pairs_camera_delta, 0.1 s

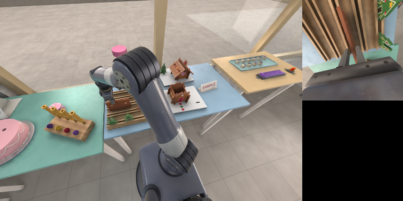R -260 4 683, 0 60 80, 26 77 -58, 22. Base. Head -14 53. Camera 668, 0 -60 -80

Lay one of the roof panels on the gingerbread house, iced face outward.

position x=+1 y=+4 z=+6 | base forward=+0 left=+0 turn_left=+0.0
